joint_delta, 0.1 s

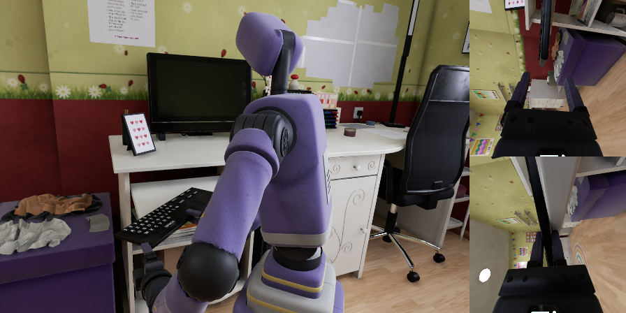R joints 17 26 -73 94 -82 -77 20, 351 -80 624, 99 -11 0, 0 0 -100, 13. L joints 9 57 -54 91 37 42 91, 336 160 617, 76 -65 -6, -5 3 -100, 56. Torso joints 169. Camera -72 680 1062, 34 -90 -27, -93 -36 6

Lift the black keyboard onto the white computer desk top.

R495516508557510497458487 L505527491460500500537512
